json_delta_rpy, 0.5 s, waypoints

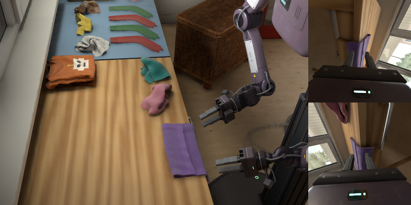R 292 -110 785, 91 21 -35, -36 -1 -93, 34. L 291 124 786, 91 -21 -35, 36 0 93, 34. Base. Camera 645 842 1717, -12 -75 -65, -99 13 3

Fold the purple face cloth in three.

{"right": {"position": {"x": 1.4, "y": -0.1, "z": -21.7}, "rotation": {"roll": 0.3, "pitch": -4.5, "yaw": 0.1}}, "left": {"position": {"x": 1.4, "y": -0.1, "z": -22.2}, "rotation": {"roll": 0.3, "pitch": -4.6, "yaw": 0.4}}, "base": {"forward": -0.1, "left": -0.2, "turn_left": 0.0}}
